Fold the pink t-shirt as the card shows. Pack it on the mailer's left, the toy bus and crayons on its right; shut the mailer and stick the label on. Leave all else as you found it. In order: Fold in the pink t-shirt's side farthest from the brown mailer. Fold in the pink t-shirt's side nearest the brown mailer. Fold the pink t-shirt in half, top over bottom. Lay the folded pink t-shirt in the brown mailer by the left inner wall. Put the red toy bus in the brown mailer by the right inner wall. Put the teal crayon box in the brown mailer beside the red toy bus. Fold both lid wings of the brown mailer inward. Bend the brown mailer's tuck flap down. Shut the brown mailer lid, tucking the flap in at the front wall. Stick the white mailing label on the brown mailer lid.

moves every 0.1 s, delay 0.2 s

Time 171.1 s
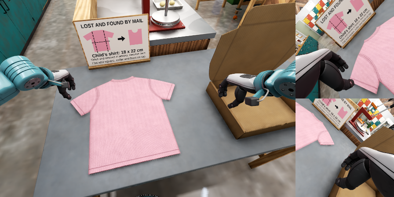C553 R567601329500600499476501597035t515522624i521572626m504572625e622575257 L421612344500600500513500401035t515478624i521428626m504428625e380566261 E500552

R453500506501495501500 L498505502
R454500502501495500500e473507526 L498505502500498500500
R455500499500495500500e474504524 L498506501
R457500496500495500500 L498506501500498500500
R458500492500496500500 L498505501500498500500
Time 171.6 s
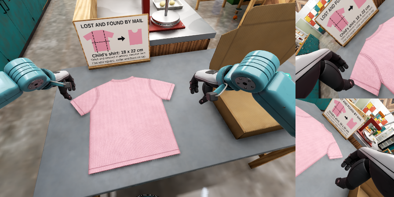C553 R543601333500600500467500594035t515522624i521572626m504572625e606582272 L420615346500600500516500401035t515478624i521428626m504428625e381568262 E500552

R458502490500496500500 L498505501500498500500
R458503489500496501500 L499505501500498500500
R458504487500496501500 L499505501500498500500
R458505485500496500500 L499505501500498501500
R458506484500496500500 L500505501500498500500
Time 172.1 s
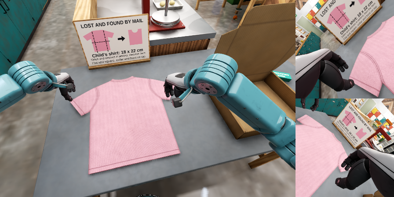C553 R520601328500600500459500591035t515522624i521572626m504572625e590586281 L419618346500600499520499402035t515478624i521428626m504428625e382569262 E500552

R458506483500496500500 L500506500500498500500
R459507483500496500500 L500506500
R460508482500496501500e474500506 L499506500
R461508482500496501500e475499505 L500505500
R462508482500496500500e472501502 L500505500
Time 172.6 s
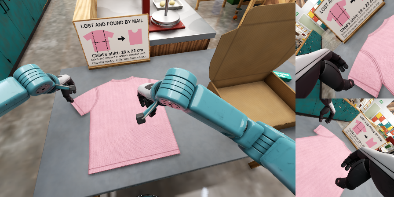C553 R498604319501600500453501588035t515522624i521572626m504572625e573589284 L419621346500600499523499403035t515478624i521428626m504428625e383571262 E500552

R462509480500497500500 L500506500
R462510478 L500506500
R461510474e468503495 L500505500
R461510471e470494502 L500505500
R462512470e472486508 L500506500
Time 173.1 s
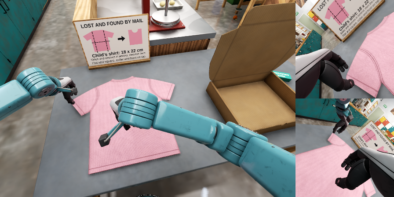C553 R478609309500600500448501586035t515522624i521572626m504572625e557590284 L418624346500600499523499403035t515478624i521428626m504428625e383572262 E500552

R464514469e473482509 L500507500
R469516470e474488503 L500507500
R474517474e477498494 L500506500
R481517479 L501505500
R487517485 L500504500
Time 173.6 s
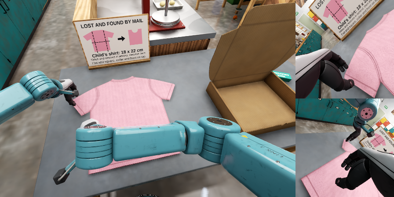C553 R459616292500600500448500586035t515522624i521572626m504572625e542585286 L418627347500600499523500403035t515478624i521428626m504428625e384573261 E500552

R493518490 L500504500
R497519493 L500504500
R499518496e502511490 L500503500
R500516497e503513487 L500502500
R500509499e502509491
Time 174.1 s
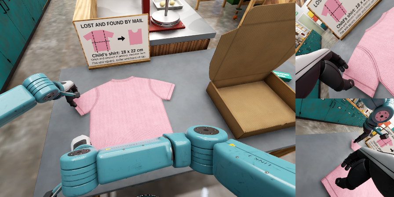C553 R452626285500600500448500585035t515522624i521572626m504572625e536588280 L419629346500600499523499403035t515478624i521428626m504428625e384574261 E500552

hold
hold
R500500500
hold
R500501500 L500502500
R500503500 L500503500
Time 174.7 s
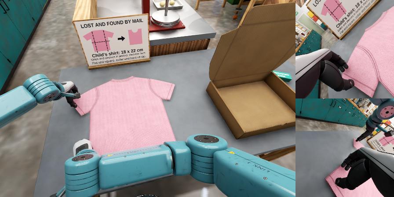C553 R452630284500600500448500585035t515522624i521572626m504572625e537591277 L419630346500600499523499403035t515478624i521428626m504428625e385574261 E500552

R500504500 L500504500
R500503500 L500503500
R500503500 L500503500
R500503500 L500503500
R500504500 L500504500
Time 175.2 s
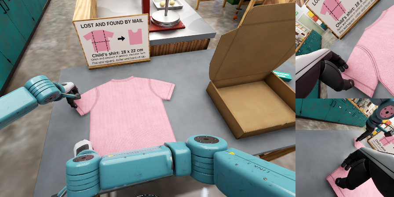C553 R452631284500600500448500585035t515522624i521572626m504572625e537592277 L418631347500600499523500403035t515478624i521428626m504428625e385574261 E500552

R500504500 L500504500
R500503500 L500503500
R500503500 L500503500
R500503500 L500503500
R500503500 L500504500
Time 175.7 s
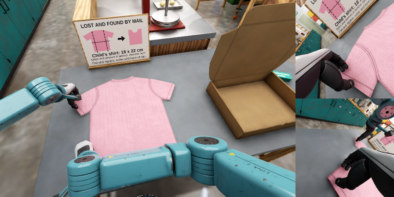C553 R452633284500600500448500585035t515522624i521572626m504572625e537592276 L418633347500600499523499403035t515478624i521428626m504428625e385575261 E500552

R500503500 L500503500
R500503500 L500503500
R500503500 L500503500
R500504500 L500503500
Rt501499500
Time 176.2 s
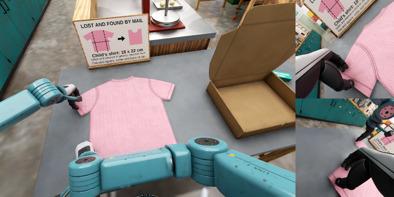C553 R452634284500600500448500585035t515522624i521572626m504572625e537592276 L418634347500600500523500403035t515478624i521428626m504428625e386576261 E500552

Li500499500
hold
Ri500501499m500501500 L500503499
Ri500499499 Li501500500
R500503500t501504500i500495500m500496500 Lt500496500i500505500m500505500
R499503501i500497500
R499503502i500497500 L500504500t500496500i500505500m500505500
R499503503t500504500i500496500m500496500 Lt500496500i500505500m500505500
Rm500496500 Lt500496500i500505500m500505500
R499502503t500504500i500496500m500496500 Li500505500m500505500
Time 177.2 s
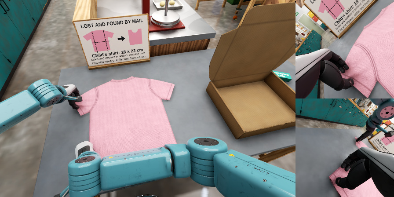C553 R452634284500600500448500585030t515523624i521568625m504569625e537592276 L418634347500600500523500403028t515475624i521432625m504433625e386576261 E500552

R499503503t500504500i500496500m500496500 Lt500496500i500506500m500505500
R499503503t500504500i500496500m500496500 Lt500496500i500506500m500505500
R499503503t501505500i500496500m500496500 Lt500496500i500506500m500505500
R499503503t501505500i500495500m500496500 Lt500496500i500506500m500505500
R499503503t501505500i500495500m500496500 Lt500495500i500506500m500505500
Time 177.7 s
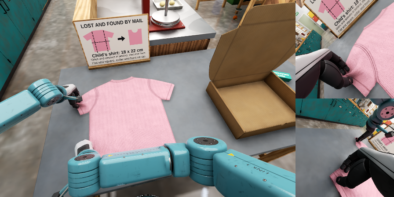C553 R451634285500600499448500585021t514527624i521562625m504563625e537592276 L418634347500600500523500403016t515471624i521440626m504440625e386576261 E500552

Rt500505500i500495500m500496500 Lt500495500i500506500m500505500
R500504502t500505500i500495500m500496500 Lt500495500i500507499m500505500
Rt500506500i500495500m500496500 Lt500495500i500507499m500505500
R500503501t501506500i500495500m500496500 Lt500494500m500505500
Rt501507499i500494499m500495500 Lt500496499i500503499m500503500
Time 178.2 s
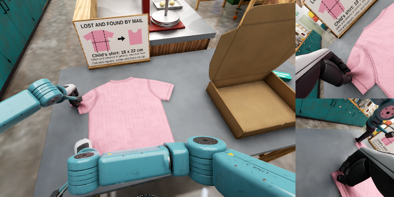C553 R450634286500600499448500585010t515531625i521556626m504557625e536592276 L418634347500600500523500403003t515466625i521448626m504448625e386576261 E500552

Rt501507499i500494498m500495500 L499504498t502480493i498513495m500506497
Rt500503500i500495499m500495500 L499504498t504465484i497522489m501512493
Rm500495500 Lt506456476i496528484m501515491
Rt501511497i499494498m500497498
Rt503528489i498484493m501491495
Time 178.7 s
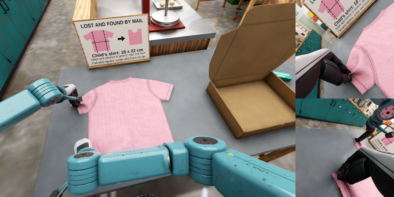C553 R450634286500600499448500585001t515535625i521551626m504552626e536592276 L419634347500600500523500403000t514465625i520451625m503451626e386576261 E500552

R501504500t505541479i497475487m501487492
Rt506544476i497472484m501485491
hold
Rm500486492
hold
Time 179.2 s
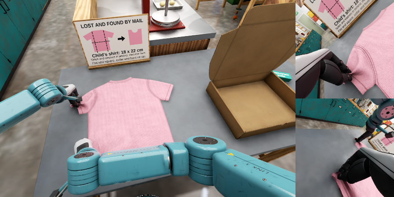C553 R450634287500600500448500585000t515536625i521550626m506550625e536592276 L418634347500600500523500403000t515464625i522451625m505451625e386576261 E500552

hold
hold
R501501501500500501500 L501500500
R501499501 L501495500500500501500
R502496501500500502500 L502490500500500502500
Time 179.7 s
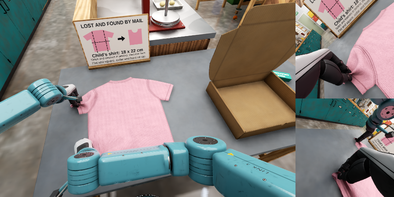C553 R450634286500600499448500585000t515536625i521550626m503549625e536592276 L418634347500600500523500403000t515464625i522451625m505451625e386576261 E500552

R502494500 L502487500500500503500
R502493500500500502500 L503486501
R502493501500500503500 L504487501499500502500
R502493501500500503500 L504487501499500502500
R503494501499500503500 L505487501500500502500
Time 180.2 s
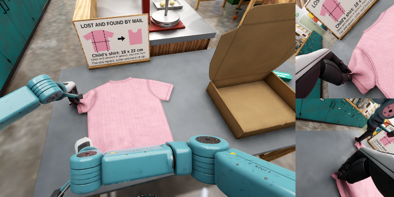C553 R451632287497600499448499585000t515536625i521550626m503548625e538592277 L419629347496600499523500403000t515464625i522451625m505451626e386575262 E500552

R503494500499500503500 L506487501500500502500
R503494500 L506487502499500502500
R503495501500500502500 L506489502499500502500
R503497501500500502500 L505492501
L503496500
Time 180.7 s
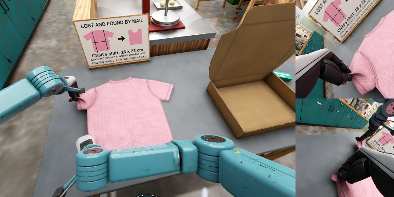C553 R452628287492600498448497585000t515536625i521550626m503548625e541592278 L422622347493600498523500403000t515464625i522451625m505451626e387574265 E500552

L501499500
R500500500
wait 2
L500500500
R501499500499500502500 L502498500500500501500
R503499501499500503500 L505495501500500502500
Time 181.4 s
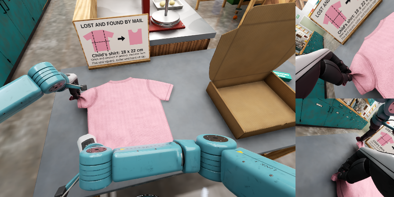C553 R453627287490599498448496585000t515536625i521550626m503548625e543593278 L423620348492600498523500403000t515464625i522451625m505451626e388573267 E500552

R505499501499500504500 L508492501500500503500
R505498501499500506500 L509490501499500504500
R506497501499500507500 L512490502499500505500
R507497501499500508500 L514490503499500506500
R508498502498500508500 L515490503499500506500
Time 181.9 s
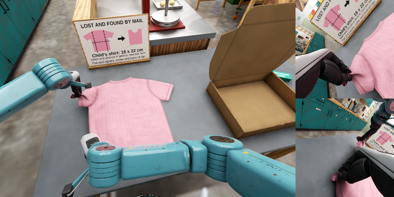C553 R455627288482598497448494585000t515536625i521550626m503548625e547594278 L426617348487599497523500403000t515464625i522451625m505451626e390573269 E500552

R508499502498500508500e520502500 L515492503499500506500
R508499501499500508500 L516494503499500506500
R508499501499500508500 L517495503499500506500
R508499502498500508500 L517496503499500506500
R507499502498500508500 L517496504499500505500
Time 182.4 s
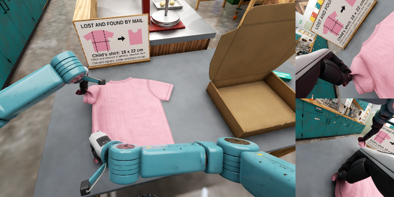C553 R458626288468595494450489586000t515536625i521550626m503547624e557596277 L434612350476597495523501403000t515464625i522451625m505451626e397574277 E500552

R507500502498500508500 L518497504499500505500
R508500501499500508500 L519498504499500506500e520496515
R509500502499500508500 L518499504499500506500
R508500502499500509500 L518498505499500506500
R508501502498500509500 L518500504499500506500
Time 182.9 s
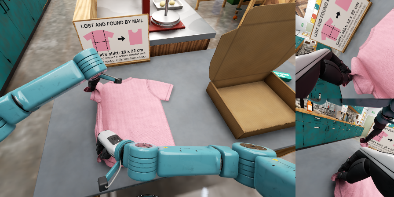C553 R462625289455589491452484586000t515536625i521550626m503547624e567598275 L443611352466594493523501403000t515464625i522451625m505451626e407574285 E500552

R508501501498500508500 L517502504499500506500
R508501502498500508500 L517505504499500505500
R508502502499500508500 L517506504499500505500
R509503502499500508500 L517507503499500506500
R508503501498500509500 L517508504499500506500
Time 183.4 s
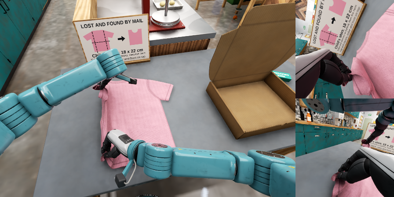C553 R466625290442580488454480587000t515536625i521550626m503547624e577599270 L452612354457590491523502403000t515464625i522451625m505451626e419573291 E500552

R508503502498500509500e514501492 L516509504499500506500
R508504502499500508500e513501492 L515509503499500505500
R508504502499500508500e511501489 L515510503500501505500
R507504501498501508500e510502487 L514511503500501504500
R507504501498501508500e508503487 L513512503499500504500
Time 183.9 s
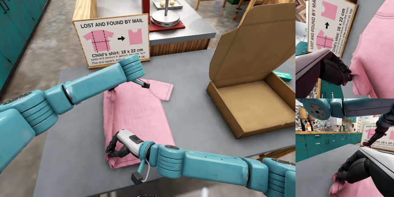C553 R470626291430570486458475587000t515536625i521550626m503547624e585600266 L460616356447584489523502403000t515464625i522451625m505451626e431573294 E500552

R507505502499500508500 L512513503499500504500
R506505502499500507500 L511512502500500503500
R505505500499500506500 L509510502500500503500
R504503501499500505500 L507508502
R503503501499500504500 L505506501500500502500
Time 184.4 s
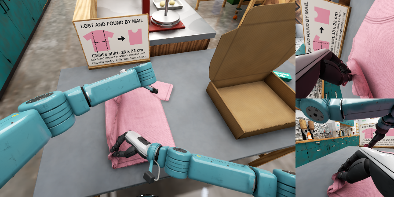C553 R473628292421560484462472588000t515536625i521550626m503547624e589601259 L466622358442580488523502403000t515464625i522451625m505451626e442574295 E500552

L503504500
hold
hold
hold
R501501499 L502502501
R502501499 L504504501
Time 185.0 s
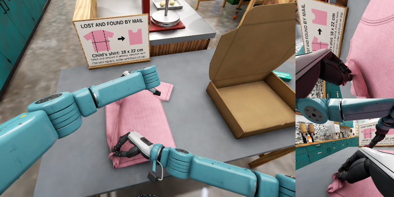C553 R474629292419556484463472588000t515536625i521550626m503547624e590602256 L468624358440579488523503403000t515464625i522451625m505451626e447574294 E500552

R502502500500500501500 L506504501
R502502500 L506505501e508495502
R502502499500500501500 L506505501e508493503
R502502499500500501500 L507505502e509495501
R502503499500500501500 L507505502e510497500
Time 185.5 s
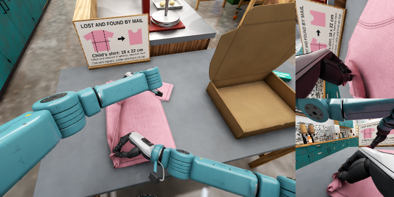C553 R474630292418555484463471588000t515537625i521550626m503547624e591602256 L471626359439579488523503403000t515464625i522451625m505451626e450573294 E500552

R503502500500500501500 L507505502e510496500
R502502500500500501500 L506504501e509496500
R502502500 L505504501e508497500
hold
hold
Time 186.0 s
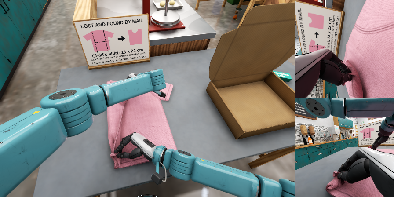C553 R475631292417554484464471588000t515537625i521550626m503547624e591603254 L474629359440579488523503403000t515464625i522451625m505451626e455571295 E500552

hold
R501500500 L501500500
R503500500t504534483i497480490m502495496 L502500500499500499500t504466483i497520489m500508494
R504500500t501511495i499500498m500509500 L503500501t501488494i499498499m499493498
R504500501t500490499i499517500m500520501 L503499501500500499500t500510499i499483501m499484500
R504500501t499484500i499521500m500517501 L503499501501500499500t500515500i500479500m500480500
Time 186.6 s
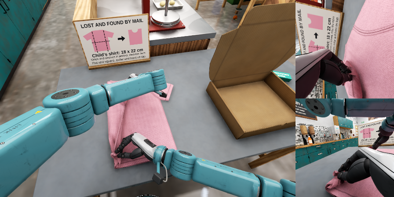C553 R476631292417554484464471588000t515537625i522550626m504547624e592603254 L475629360440579488523502403000t515464625i522451625m505451625e456571295 E500552

R505500501t500480501i500521499m500518501 L503500501t500519501i500479499m500482501
R505500501t500490500i500510499m500509500 L503500501500500499500t500509500i500490499m500491500
R505500501t500498500i500502500m500504500 L503500500t500502500i500498500m500498500
R504500502i500498501 L503499500500500499500
R504499502 L502499500500500498500
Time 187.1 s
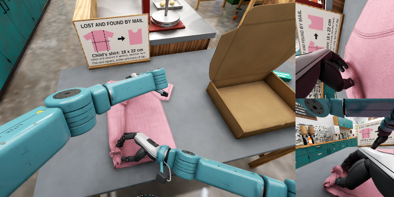C553 R479631292417554484464471588036t515521624i521573625m504571625e594602253 L476629360441580488523502403036t515479624i521427625m504428625e458570295 E500552

R508496502500500498500 L502494500501500496500
R512492502500500494500 L501489499501500494500e482495506
R514487503500501490500 L501482498501502491500e472490509
R515482505500502487500 L499478496500503489500e466491509
R517478506499503485500 L496476494501502488500e463494506
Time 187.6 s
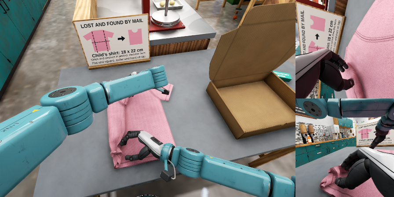C553 R483629293419557484463472588034t515522624i521571626m504571625e598599256 L478627360446583489523502403034t515478624i521429625m504428625e454569296 E500552

R519477506499503484500 L494477493501501487500
R519478505500503484500 L493478493502500487500
R517480504500503485500 L494481494502500488500
R514483503500503487500 L496487496501500490500
R511487502500502490500 L498492498501500493500
